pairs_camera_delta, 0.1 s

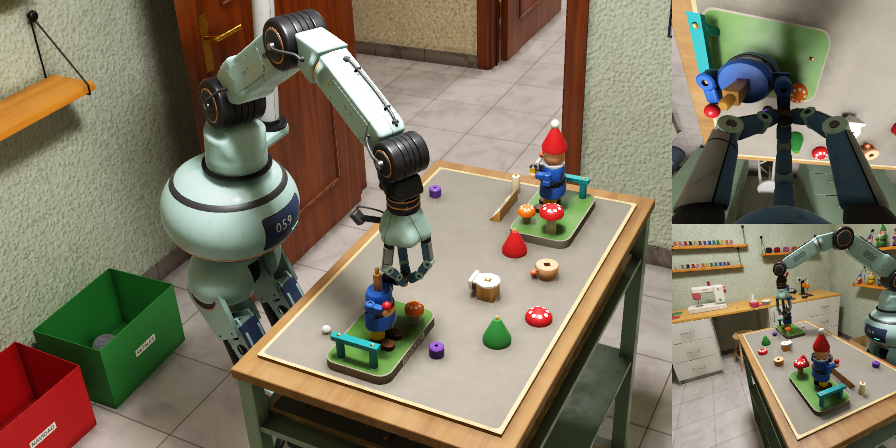R 132 95 1699, 9 83 55, 78 -40 48, 8, tips 0 -14 146, 12 7 146, -7 4 144. Base. Camera 1126, -9 -85 -52

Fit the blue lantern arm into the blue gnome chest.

position x=-1 y=-3 z=+3 rotation rx=-2.6 ry=-1.5 rz=-7.4 grip=-8 thumb thumb_x=+0 thumb_y=+4 thumb_z=-2 index index_x=-5 index_y=-5 index_z=-3 middle middle_x=+1 middle_y=-1 middle_z=-1 | base forward=+0 left=+0 turn_left=+0.0
